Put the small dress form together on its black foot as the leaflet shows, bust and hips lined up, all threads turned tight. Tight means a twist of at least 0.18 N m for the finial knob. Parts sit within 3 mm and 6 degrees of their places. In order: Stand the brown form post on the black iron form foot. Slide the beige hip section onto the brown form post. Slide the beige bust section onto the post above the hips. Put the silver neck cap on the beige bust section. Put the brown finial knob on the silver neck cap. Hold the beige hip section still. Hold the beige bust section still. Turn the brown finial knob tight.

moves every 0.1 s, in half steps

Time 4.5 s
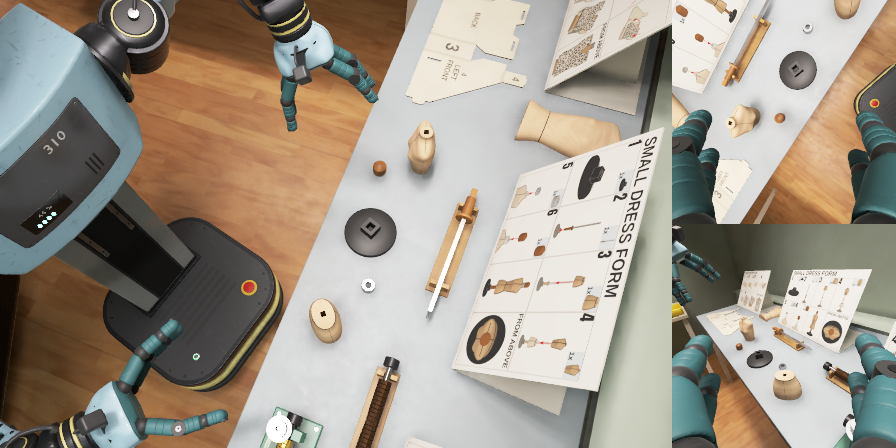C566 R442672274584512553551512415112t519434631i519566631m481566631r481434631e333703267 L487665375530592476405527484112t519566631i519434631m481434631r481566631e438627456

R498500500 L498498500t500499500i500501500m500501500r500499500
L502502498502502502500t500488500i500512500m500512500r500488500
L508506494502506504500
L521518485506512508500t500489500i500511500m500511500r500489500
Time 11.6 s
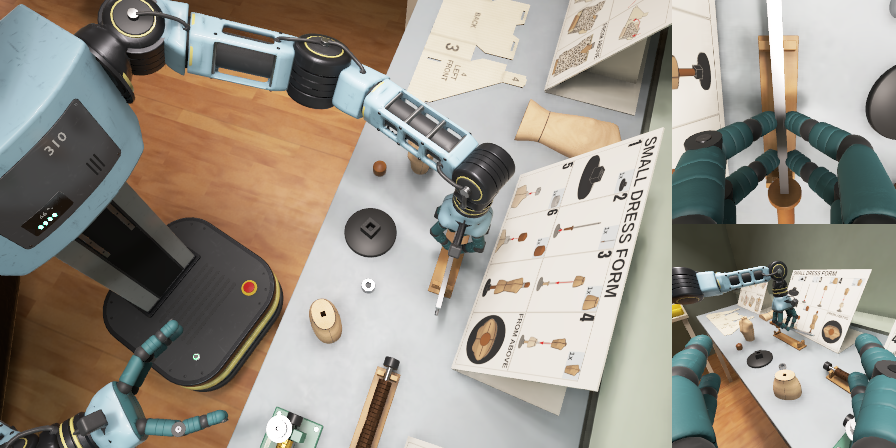C566 R442672274584512553551513415112t519434631i519566631m481566631r481434631e333703268 L541720338497600495407499537002t519507629i519488629m481490629r481509628e482663389

L463408492447470525500
L457398491436464530500
L453394489430462532500
L449390491424462533500
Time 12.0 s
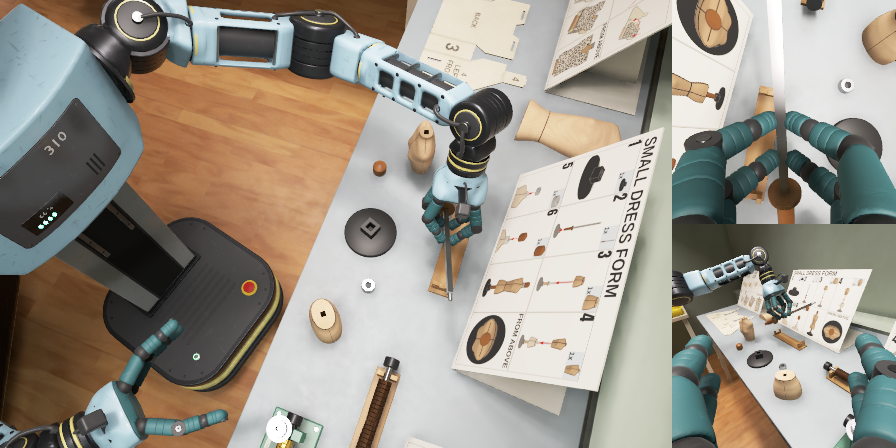C566 R442672274584512553551513415112t519434631i519566631m481566631r481434631e333703268 L534703335487591460402495519002t519507629i519488629m481490629r481509628e481665404

L445388489422464529500e458532601
L441386490419466519500
L439386490418470507500
L439396492425476489500
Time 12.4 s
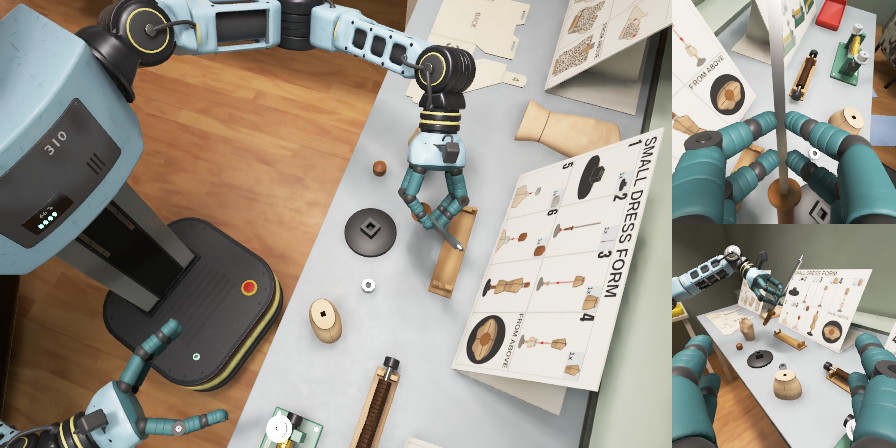C566 R442672274584512553551513415112t519434631i519566631m481566631r481434631e333703267 L524681332493556418401489501002t519507629i519488629m481490629r481509628e472669423

L441412494436482470500
L448436497451486449500e428522573
L454458501462490434500
L457482511472484434500
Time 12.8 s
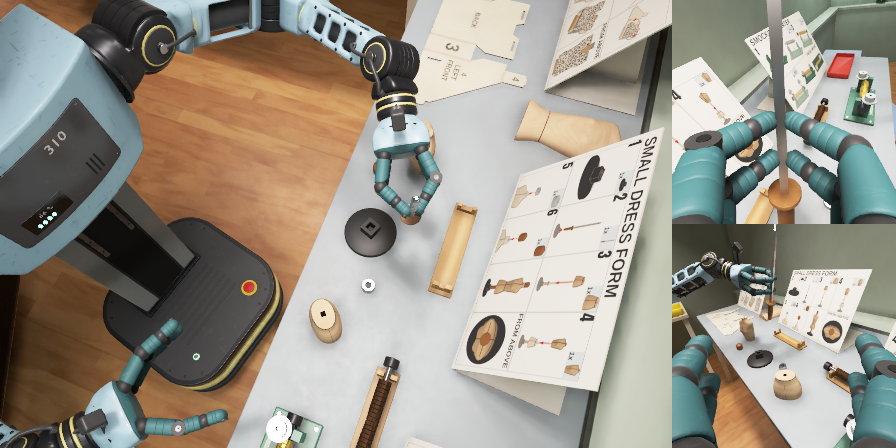C566 R442672274584512553551513415112t519434631i519566631m481566631r481434631e333703267 L517671331511532406401514494002t519507629i519488629m481490629r481509628e460672437

L455500523474474443500
L452524539472460466500
L449544553467450486500
L450562563462442508500e324568507
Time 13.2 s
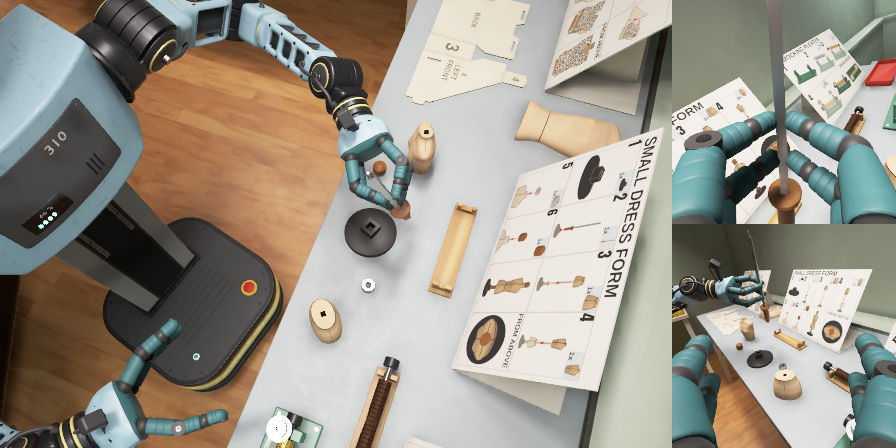C566 R442672274584512553551513415112t519434631i519566631m481566631r481434631e333703267 L509675338540509409413534465002t519507629i519488629m481490629r481509628e439684443

L454570565461440524500e312568478
L460568559466446530500
L467562548472456530500
L478554531479470521500
